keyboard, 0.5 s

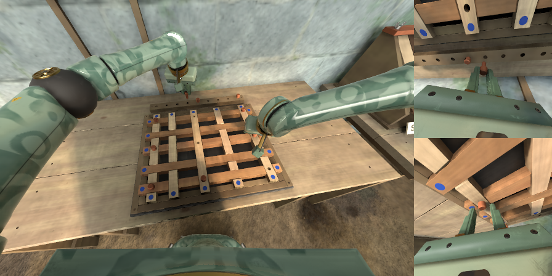R 184 406 324, 9 87 49, -98 0 18, 31. L -91 372 524, 5 95 31, -98 0 17, 17. Base. Head 0 54. Camera 454, 0 81 59, 100 0 0

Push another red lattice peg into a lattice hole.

R> a6 r23 w56 q4 L> d25 r6 s98 q9 x17
